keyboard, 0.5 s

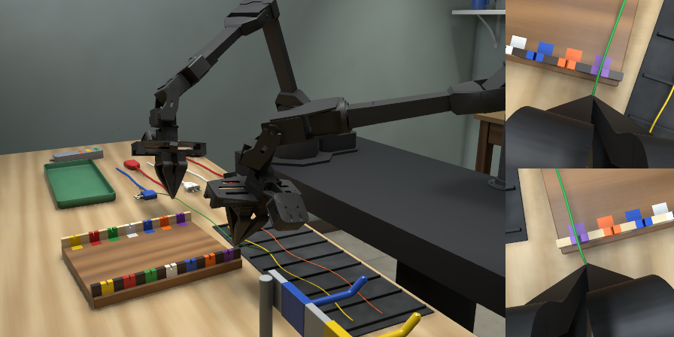R -167 351 1027, 5 93 -37, -85 -15 -50, 0. L -29 352 794, -29 94 20, 85 16 50, 0. Camera 420, 0 28 96, 100 1 0

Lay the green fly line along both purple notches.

R> f15 i1 L> d4 f16 w2 l2
